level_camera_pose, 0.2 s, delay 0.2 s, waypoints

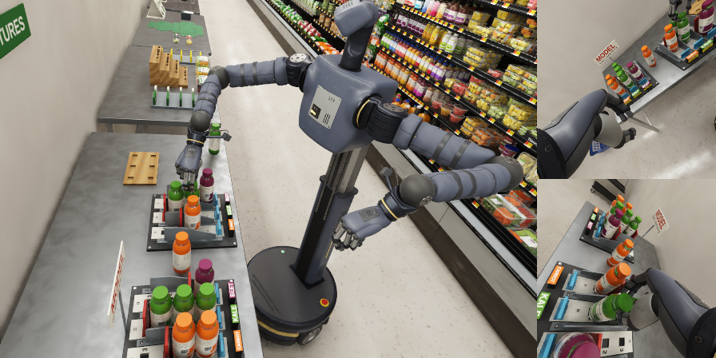R -154 743 930, -2 100 -2, -16 -2 -99, 31, tips 15 23 124, 24 69 126, 6 68 125, -10 43 56, -22 42 51. L 301 603 589, 1 100 1, 99 -1 16, 18, tips 15 -30 124, 24 -64 125, 6 -63 125, -10 -41 66, -21 -39 59. Base. Camera 921, 9 59 80, 99 -16 0
R462686483498600498484498401031t500500500i500500500m500500500r500500500l500500500 L575651397501600501599499516018t500500500i500500500m500500500r500500500l500500500 B500500500

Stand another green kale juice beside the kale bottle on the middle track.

R462686483498600498484498401038t500496500i500504500m500504500l501500500 L576651397501600500599499516060t500521500i500480500m500479500 B499500499
